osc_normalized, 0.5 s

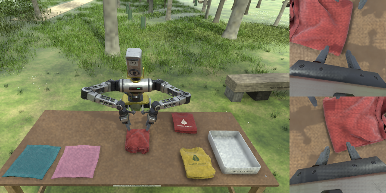R 414 -61 805, 9 30 -95, 99 -7 7, 54. L 422 83 804, 6 -31 -95, -100 4 -8, 54. Base. Camera 1504 -30 1803, -84 7 -54, 7 100 2

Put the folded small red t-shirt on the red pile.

[-0.018, 0.001, -0.068, 0.000, 0.000, 0.000, 0.02, -0.014, 0.002, -0.069, -0.003, 0.005, 0.000, 0.02, 0.000, 0.000, 0.000]
